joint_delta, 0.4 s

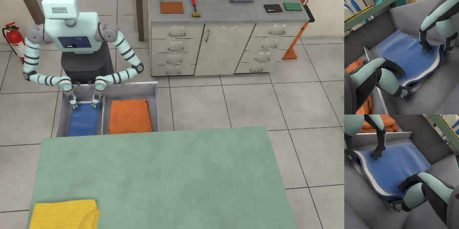R joints 34 31 -53 118 48 -106 97, 387 -60 681, -21 4 -98, 97 12 -20, 36, tips 13 15 105, 18 64 106, 3 64 106. L joints 31 40 -51 121 45 -80 88, 387 66 683, -21 -27 -94, -97 19 16, 36, tips 12 -15 104, 18 -63 105, 3 -64 105. Torso joints 173. Base. Camera 1409 453 2289, -48 10 -87, 9 99 6

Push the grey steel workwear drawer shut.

R500490524530603407536499t500500500i500500500m500500500 L528521498539608434535501t500501500i500500500m500500500
